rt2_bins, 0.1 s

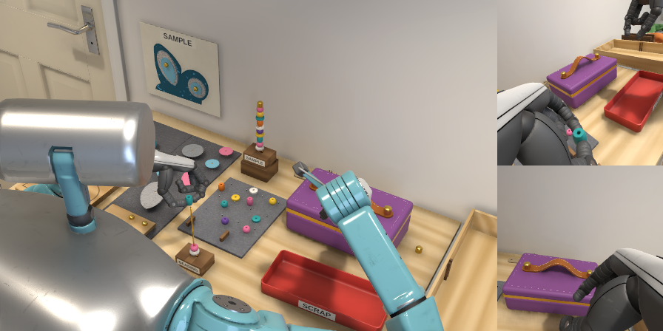R 513 -216 221, 17 47 -87, 94 -34 0, 13, tips 15 27 124, 16 67 126, 6 44 74. L 429 61 170, -20 -47 -86, -91 42 -1, 3, tips 17 -33 106, 18 -59 108, 7 -44 66. Base. Camera -341 -551 1026, 68 41 -61, 52 -85 0

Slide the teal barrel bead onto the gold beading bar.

0 128 128 128 128 128 128 220 128 128 128 128 128 128 128 128 128 128 127 127 128 128 128 254 128 128 128 128 128 128 128 128 128 128 128 128
